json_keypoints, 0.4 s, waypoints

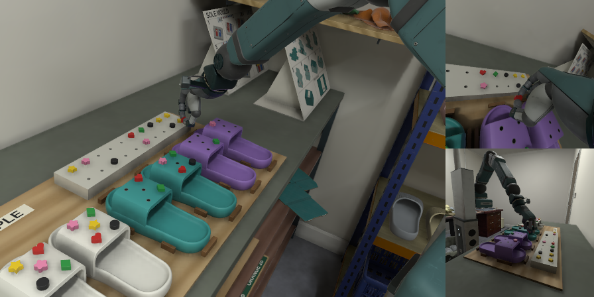R -60 -692 97, 12 -8 -99, -38 -93 2, 4, tips 18 32 106, 18 58 108, 7 44 67. Base. Camera 496 -75 518, -66 -57 -50, -71 68 16
{"arm": {"points": [-74.9, -682.8, 215.6, -55.3, -680.7, 96.6, -64.5, -703.1, 97.2], "thumb": [17.6, 31.9, 105.8], "index": [18.3, 58.4, 107.6], "middle": [6.6, 43.7, 67.2]}, "base": [0.0, 0.0, 0.000]}

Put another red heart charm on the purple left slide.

{"arm": {"points": [-97.3, -644.1, 211.6, -81.8, -641.2, 92.2, -90.3, -661.8, 92.6], "thumb": [18.0, 33.2, 105.3], "index": [18.7, 55.4, 106.2], "middle": [6.6, 43.8, 67.4]}}
